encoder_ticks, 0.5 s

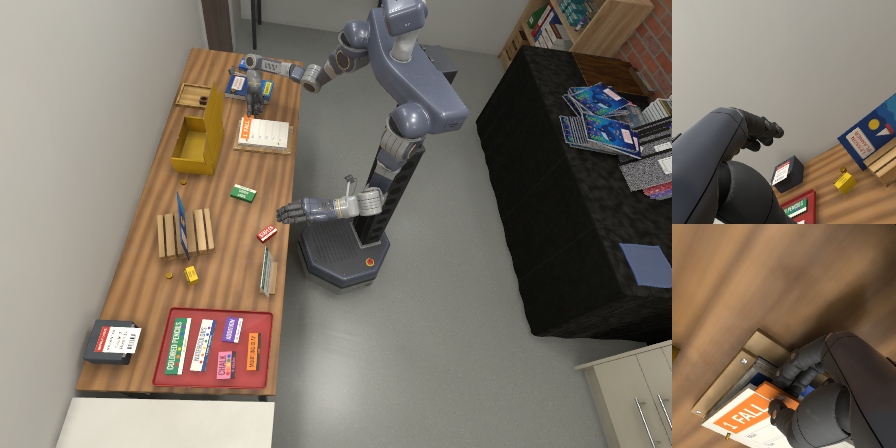R joints 66 43 -30 38 53 -97 63, 424 -446 59, 33 91 -26, -14 -23 -96, 3, tips 17 42 121, 24 60 124, 5 61 123, -10 41 66, -21 39 60. L joints 29 9 17 127 54 -85 -39, 439 298 330, 56 -14 -82, -79 20 -57, 96, tips 15 12 123, 21 -106 124, 4 -106 125, -13 -107 122, -28 -104 102. Torso joints 666. Base. Camera 665 876 1322, -29 -45 -85, -93 33 14
2794,2534,1705,2475,2648,944,2763,3,17,42,121,24,60,124,5,61,123,-10,41,66,-21,39,60,2379,2147,2239,3496,2664,1083,1609,96,15,12,123,21,-106,124,4,-106,125,-13,-107,122,-28,-104,102,666,0,0,2048

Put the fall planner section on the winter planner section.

2807,2470,1638,2659,2504,980,2887,2,17,43,120,24,59,124,5,60,123,-10,41,66,-21,39,59,2379,2147,2239,3496,2664,1083,1609,96,15,12,123,21,-106,124,4,-106,125,-13,-107,122,-28,-104,102,666,0,0,2048
